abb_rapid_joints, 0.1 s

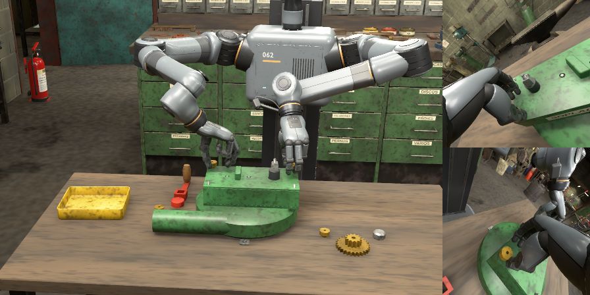R joints 77 64 -71 91 133 -77 -78, 542 -145 138, -2 6 -100, -43 90 6, 34, tips 15 17 124, 26 69 124, 6 67 124, -14 42 57. L joints 91 53 -93 126 52 -88 119, 533 46 139, 6 2 -100, -93 -37 -6, 34, tips 17 -18 124, 26 -70 124, 6 -67 124, -14 -43 57. Torso joints 581. Base. Camera 1934 145 763, -91 -19 -38, -20 98 0
T_ROB_R: MoveAbsJ [76.6,64.3,-70.7,91.4,132.9,-77.0,-78.5], vmax, fine, tool0;
T_ROB_R: g_MoveTo 34.2;
T_ROB_R: Set_thumb [15.1,17.1,124.2];
T_ROB_R: Set_index [25.5,69.0,124.2];
T_ROB_R: Set_middle [5.6,66.6,123.8];
T_ROB_R: Set_ring [-13.5,42.5,57.0];
T_ROB_L: MoveAbsJ [90.7,53.2,-93.2,126.3,51.7,-88.1,119.3], vmax, fine, tool0;
T_ROB_L: g_MoveTo 34.2;
T_ROB_L: Set_thumb [16.8,-17.7,123.9];
T_ROB_L: Set_index [25.6,-69.7,124.3];
T_ROB_L: Set_middle [5.6,-67.3,123.7];
T_ROB_L: Set_ring [-13.5,-42.7,56.9];
Set_torso [580.9];
Set_base [0.0,0.0,0.0];

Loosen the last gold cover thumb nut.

T_ROB_R: MoveAbsJ [76.6,64.8,-70.7,94.9,132.6,-75.3,-75.9], vmax, fine, tool0;
T_ROB_R: g_MoveTo 30.8;
T_ROB_R: Set_thumb [17.1,24.2,123.1];
T_ROB_R: Set_index [25.5,71.1,125.2];
T_ROB_R: Set_middle [5.6,70.3,123.9];
T_ROB_R: Set_ring [-13.5,39.5,64.0];
T_ROB_L: MoveAbsJ [90.2,55.0,-93.4,125.6,50.7,-86.6,117.4], vmax, fine, tool0;
T_ROB_L: g_MoveTo 31.1;
T_ROB_L: Set_thumb [17.8,-23.7,122.9];
T_ROB_L: Set_index [25.6,-70.7,124.3];
T_ROB_L: Set_middle [5.6,-70.3,124.7];
T_ROB_L: Set_ring [-13.6,-42.0,61.3];
